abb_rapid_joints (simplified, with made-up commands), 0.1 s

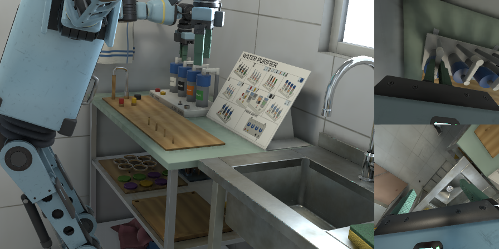R joints 9 110 27 126 -64 91 -112, 332 -372 352, 0 0 -100, 42 91 0, 110. L joints 99 55 -73 39 -101 91 -5, 537 628 182, 0 0 -100, 21 -98 -1, 11. Torso joints 463. Base. Camera -19 -1566 543, 25 93 -28, 97 -24 6
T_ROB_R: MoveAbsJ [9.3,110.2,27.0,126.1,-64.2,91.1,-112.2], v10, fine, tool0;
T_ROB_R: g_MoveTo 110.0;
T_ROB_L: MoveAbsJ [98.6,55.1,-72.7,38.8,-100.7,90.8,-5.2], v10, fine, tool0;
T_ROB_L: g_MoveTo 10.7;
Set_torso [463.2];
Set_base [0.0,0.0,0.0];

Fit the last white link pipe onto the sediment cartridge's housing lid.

T_ROB_R: MoveAbsJ [9.3,110.6,27.3,126.0,-63.9,91.0,-112.1], v30, fine, tool0;
T_ROB_L: MoveAbsJ [98.2,54.9,-72.7,38.3,-100.4,90.4,-5.5], v80, fine, tool0;
T_ROB_L: g_MoveTo 0.0;
Set_torso [462.1];
